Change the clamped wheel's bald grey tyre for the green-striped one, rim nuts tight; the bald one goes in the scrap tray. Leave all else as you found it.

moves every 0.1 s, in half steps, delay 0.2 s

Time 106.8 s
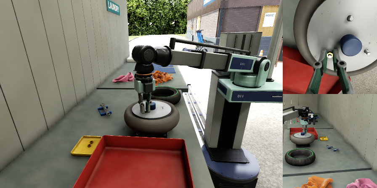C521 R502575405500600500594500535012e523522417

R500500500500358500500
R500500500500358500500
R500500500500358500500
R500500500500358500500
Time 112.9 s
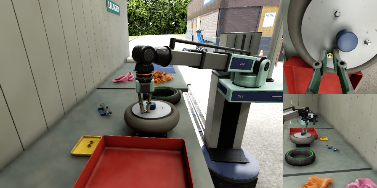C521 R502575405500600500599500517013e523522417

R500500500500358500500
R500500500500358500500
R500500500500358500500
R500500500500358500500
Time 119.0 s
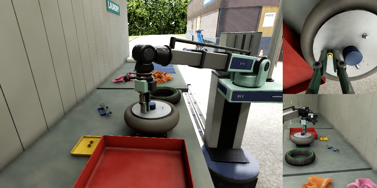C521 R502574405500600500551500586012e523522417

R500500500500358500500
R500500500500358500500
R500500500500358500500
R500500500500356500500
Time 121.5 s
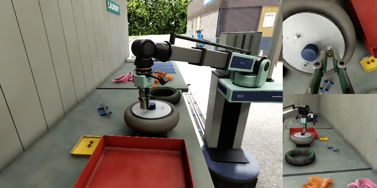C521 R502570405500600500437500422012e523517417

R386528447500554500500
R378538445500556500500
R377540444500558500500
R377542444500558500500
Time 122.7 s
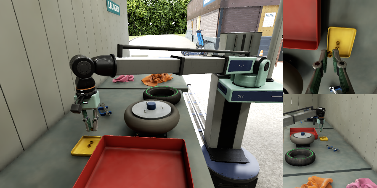C521 R449581381500600500400500505012e471527393

hold
hold
hold
R500524500
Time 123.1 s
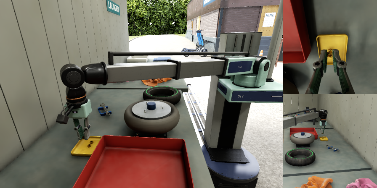C521 R443586378500600500401500512012e465532390

R500546500
R499566497
R499568497
R499558497
R500544500
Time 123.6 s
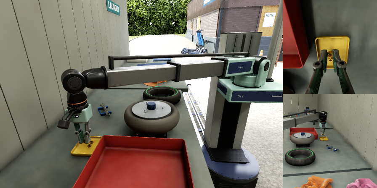C521 R443592378500600500401500512012e465537390

R500526500
R500512500500500500510
R500506500500500500507
hold
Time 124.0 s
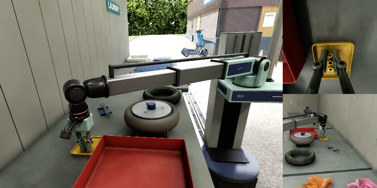C521 R443600378500600500401500512012e465544390

hold
hold
hold
hold
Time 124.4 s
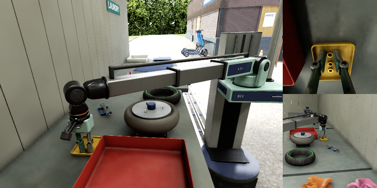C521 R443601378500600500401500512019e465545390

hold
R500480500500498500500
R500456500502494501533
R500424500504482505500
R502400501508468510500
R512382508512452515500
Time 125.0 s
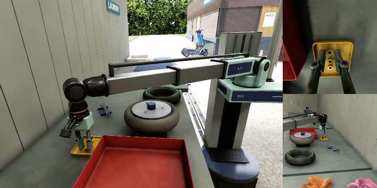C521 R443597378500600501401500510027e465542390

R527378517517440518500
R550390530520428520500
R574408541522420521500
R594434549522418524500
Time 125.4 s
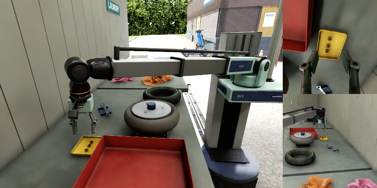C521 R446578380491599506402492483052e471527388

R607456555522420524500
R614474560521422523500
R616484561520426520500
R617486559520428520500
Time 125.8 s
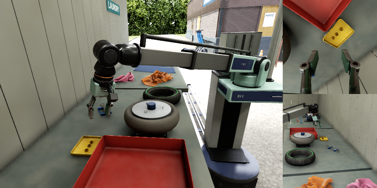C521 R461568388474596510422485440052e494517393

R618488560519430519500
R618490560519432519500
R618492560519434519500
R618492560517436518500
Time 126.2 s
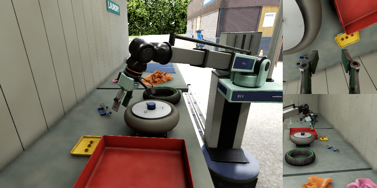C521 R480565397459591506454486412052e521518405

R618490560517438518500
R618490560516440515500
R613494557515444514500
R589510546513454513500
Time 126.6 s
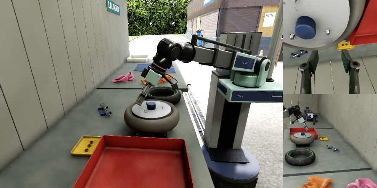C521 R500564407449586498490492401052e546520420

R558526535510466511500
R519544519
R488552507
R475546498
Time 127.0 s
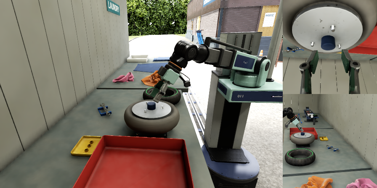C521 R514565415444582490516499401052e565523433

R476536496
R485522497
R494510498500500500460
R498504499500500500460
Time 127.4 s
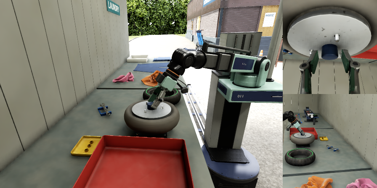C521 R511573415444582490518500402052e564530434

R500500500500500500460
R500500500500500500463
hold
hold
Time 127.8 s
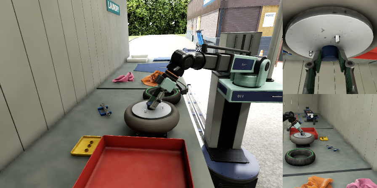C521 R510573415444582490518500402037e563531434

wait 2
R500490500
R500478500
R500458500
R500440500
R499426502500500500500
R498418506
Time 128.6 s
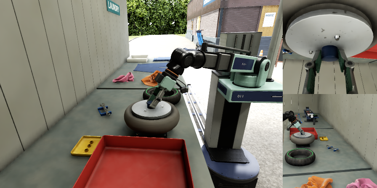C521 R510571415444582490518500402037e563529433

R485422531500506500500
R472436558500510500500
R455460588500512500500
R446482605500514500500
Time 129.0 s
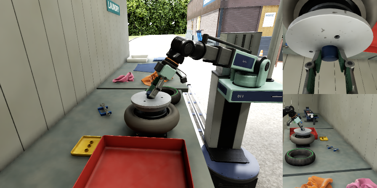C521 R509559416444582490517500401037e562518434

R439496616499514502500
R437502619499516502500
R436502621502516501500
R439506620502516501500
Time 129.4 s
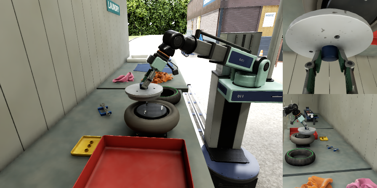C521 R501554431444583494510500400037e555514445

R438514617502516501500
R440526614500518500500
R447548604500518500500
R455572588500518500500
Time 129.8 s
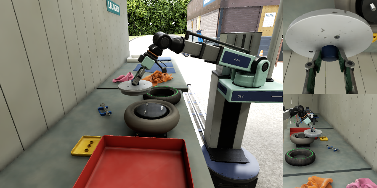C521 R491556451443582499501500400037e546516459

R470596561502516501500
R483610537502514501500
R495608516500510500500
R501600506500508500500
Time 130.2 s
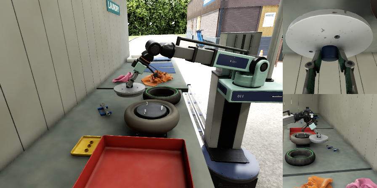C521 R483564465444582504492500400037e538525469

R503586499
R503574499
R503556499
R503538499
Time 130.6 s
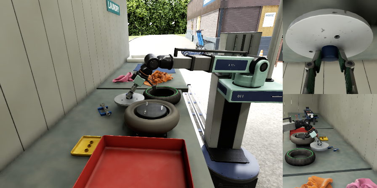C521 R482584468444582508486500401037e538539470

hold
R501508498500500500515
R500502500
hold
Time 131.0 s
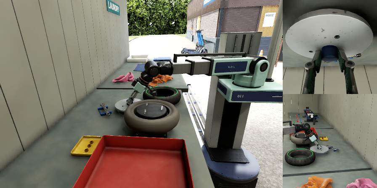C521 R482592468444582508486500401037e538546470

hold
hold
hold
R513484499
R524466496497502501500
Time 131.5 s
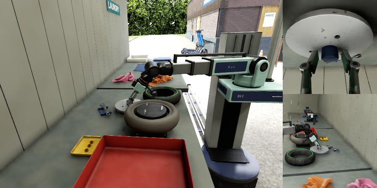C521 R482592468444582508486500401052e538546470

R535448494486512500500
R540442493468528501520
R538442493445550500500
R536444492426568497500
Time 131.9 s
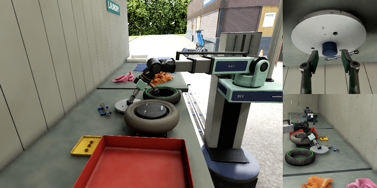C521 R485587468444583507482496402052e541543470

R540454486414578492500
R549464479411584487500
R550478478409586482500
R542488480408588476500
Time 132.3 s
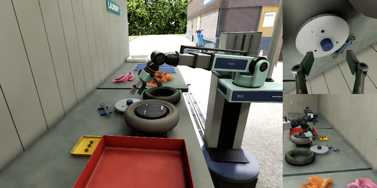C521 R492578466446584493448460424072e546535474

R534494484410588470500
R531498485410588465500
R531498485412586459500
R533498483413586453500
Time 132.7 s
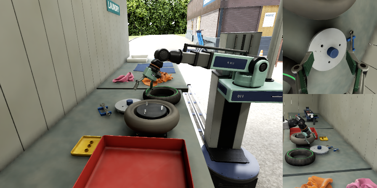C521 R499576463449583476418445485072e552533480

R534498484415584447500
R538498482417582444500
R541500481418582439500
R544500481421580434500
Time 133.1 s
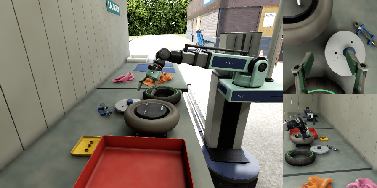C521 R504576460454579459416476548072e555534486

R545500479423578428500
R549500477425574425500
R550502478428572420500
R551502476430570416500
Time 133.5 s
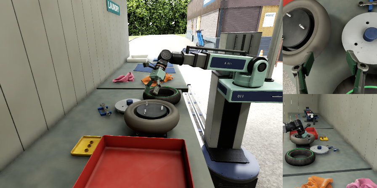C521 R512576457461573444447532579072e558537490

R545506472438562419500
R536512466448552426500
R523524458464534448500
R507534449
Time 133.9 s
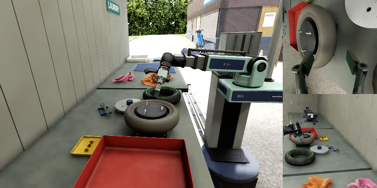C521 R520576452468565431502574568072e562541494

R495542445
R486544445
R485538454
R487530465
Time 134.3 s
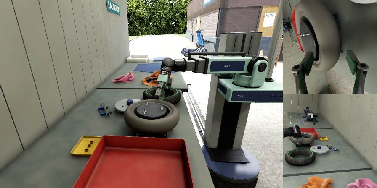C521 R521582444471561427522579557072e562547490

R493518478500500500500
R497508491500500500460
R499502497500500500460
R500500500500500500460
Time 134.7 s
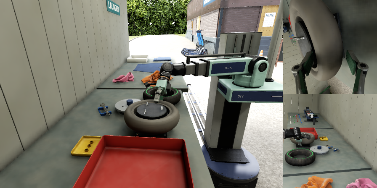C521 R519586439471561427522579557072e560551484

R500500500500500500460
R500500500500500500490
R500500500500500500490
R500500500500500500490
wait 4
R498488499
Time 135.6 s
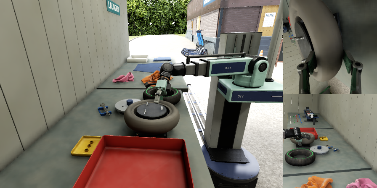C521 R519587439471562427522579557059e560552484

R498476499
R500466500
R500456500
R500442500
R502422501
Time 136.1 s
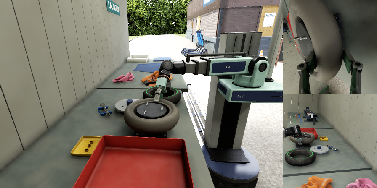C521 R519584439472564428523577560059e559549483

R502406501
R502396501
R500390500494504501500
R499386497498508499500
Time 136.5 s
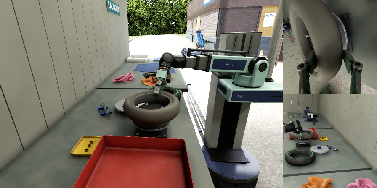C521 R519572439472564428523577559059e559540483

R498390477501510498500
R494402453502512497500
R491432415506516494500
R485464388507520493500
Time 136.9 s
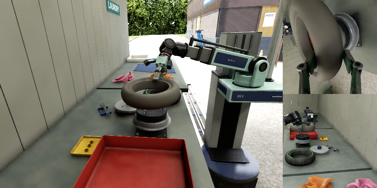C521 R518554437470567432528575561059e559524482

R484490368509522494500
R482506362507520493500
R483512360507518493500
R483516360507518493500
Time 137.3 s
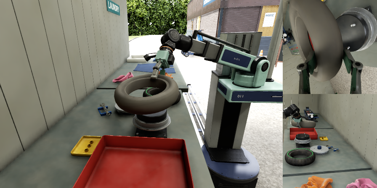C521 R516549422466573440538569562059e558515464

R483516360508518495500
R483516360508518495500
R483516360508516495500
R483516360506516494500
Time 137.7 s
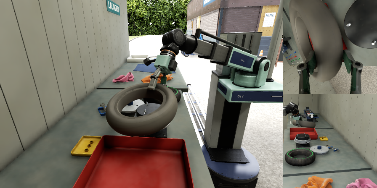C521 R513552396464580452550560562059e555513438

R485516361506516494500
R485516361505514496500
R486514367505512496500
R488512380504510498500
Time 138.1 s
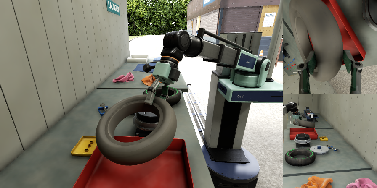C521 R509556373464585462560553560059e550513413

R491506418
R497500457498504503500
R499496487
hold
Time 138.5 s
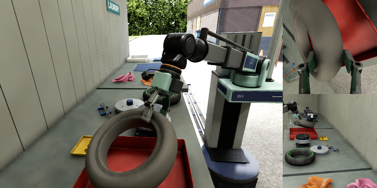C521 R507559354465588468565548559059e546514390

hold
R502494501494500506500
hold
R502508501
R500534500
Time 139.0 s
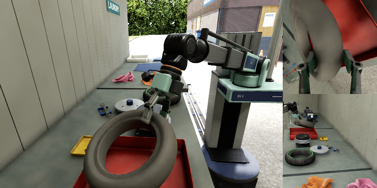C521 R507559354464587467565549558059e546514389

R498560499497498505500
R498574499
R500574500
R502566501
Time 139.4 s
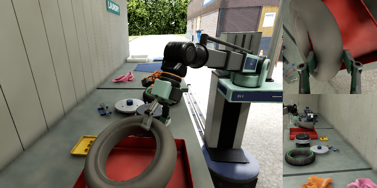C521 R507564354463587467565549558059e546519389

R505558503495500504500
R509556508
R513556513
R516562515
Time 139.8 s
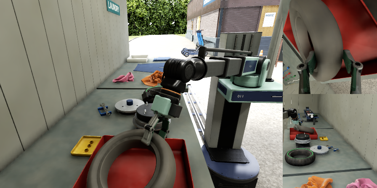C521 R507577353463587466564550558059e546530389

R516568515
R514574511510500492500
R512568510
R512560510
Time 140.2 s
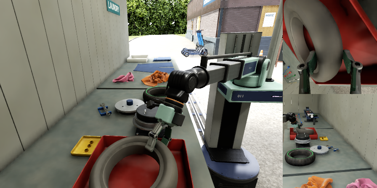C521 R509586356460583463562555556058e551539393

R509544508507500493500
R506526506507500493490
R502516504507500493514
hold
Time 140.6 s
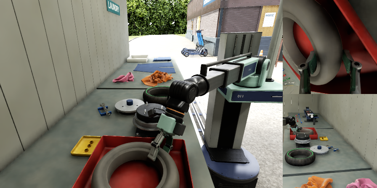C521 R511594357461584464562553557056e552547394

hold
hold
hold
R500500500
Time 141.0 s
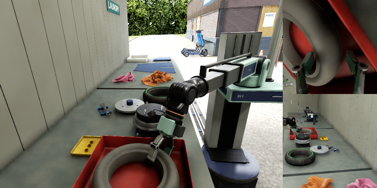C521 R511596358462586465563551558071e551548394

hold
hold
hold
R507482507
R515464514
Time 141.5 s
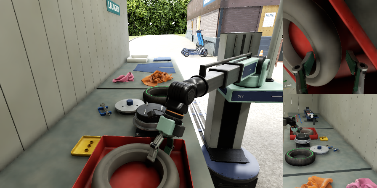C521 R511596358463587466564550559071e551548393

R527438525
R534420532
R536400533499498502500
R533388533499496502500
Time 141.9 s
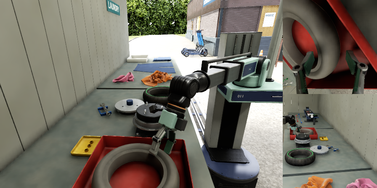C521 R514590360463587467564550559071e553544395

R527384544497494501500
R520392561497494501500
R517420587499492502500
R519450610499492502500
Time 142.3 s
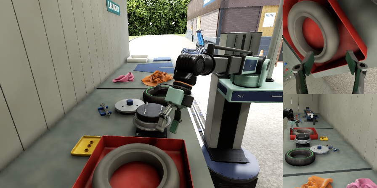C521 R519572366464586465562551560071e558529401

R521480626499490502500
R523498634497492501500
R521508636499492502500
R523510637499492502500
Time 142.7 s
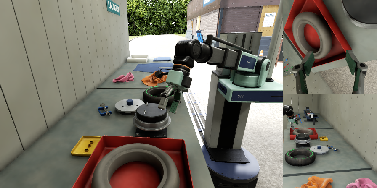C521 R522564384465586462559552562071e561520417

R523510637500492500500
R523512637500492500500
R521512636500492500500
R523512634499492502500
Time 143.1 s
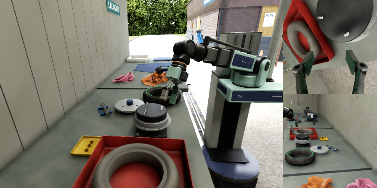C521 R526565407466585460556553564071e566522439

R521512636499490502500
R523512637499490502500
R523512637499492502500
R523512637499492502500
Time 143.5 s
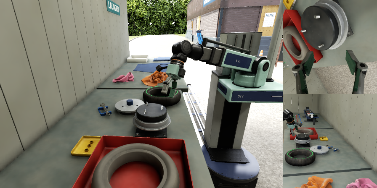C521 R529567426467585458552553566071e570525460

R524512635500492500500
R521512636500492500500
R523512634500492500500
R521512636499492502500
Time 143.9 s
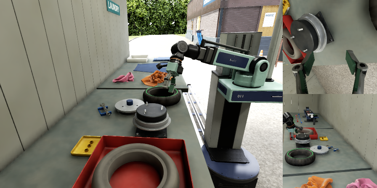C521 R533569449469584455548555568071e575527480

R521512636499492502500
R523512637499492502500
R523512637500492500500
R524512635500492500500
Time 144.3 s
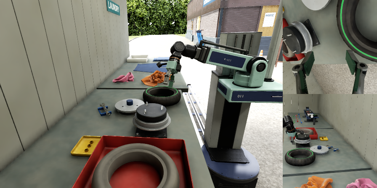C521 R537571474471583453544556570071e578529499

R521512636500492500500
R521512636500492500500
R521514636500492500500
R521514636500492500500
